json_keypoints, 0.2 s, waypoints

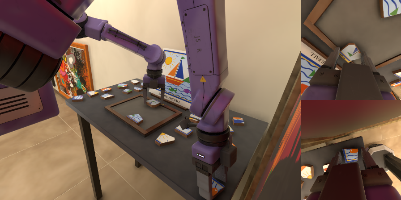R 335 -468 825, -2 -22 -97, -100 9 0, 63. L 552 -77 838, 0 0 -100, -61 79 0, 69. Base. Camera 31 -531 1179, 66 60 -44, 68 -73 2
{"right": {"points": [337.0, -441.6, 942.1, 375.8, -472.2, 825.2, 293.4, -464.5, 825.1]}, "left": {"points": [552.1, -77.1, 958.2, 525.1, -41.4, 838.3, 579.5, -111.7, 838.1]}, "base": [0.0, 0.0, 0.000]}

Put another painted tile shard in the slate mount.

{"right": {"points": [337.1, -441.8, 937.9, 376.1, -472.4, 821.1, 293.7, -464.7, 820.9]}, "left": {"points": [551.3, -77.5, 952.4, 526.7, -44.9, 832.5, 576.3, -109.1, 832.3]}, "base": [0.0, 0.0, 0.001]}
